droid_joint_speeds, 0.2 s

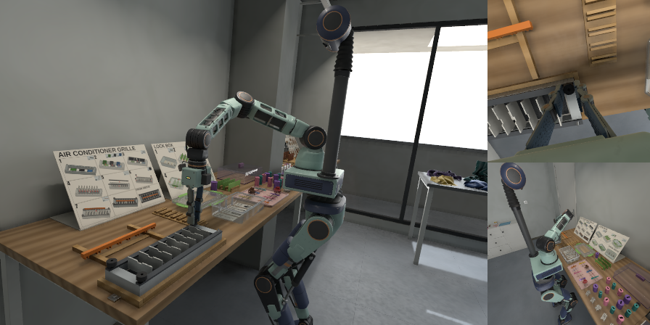R joints -28 68 59 82 -61 65 -84, 308 510 837, 0 0 -100, 3 -100 0, 24. Torso joints 358. Base. Camera -230 1272 1211, 42 -89 -17, -89 -44 8

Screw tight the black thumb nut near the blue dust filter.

[-0.09, -0.18, -0.27, 0.05, 0.27, -0.22, 2.10, 1.00, -0.003, 0.000, 0.000, 0.00]
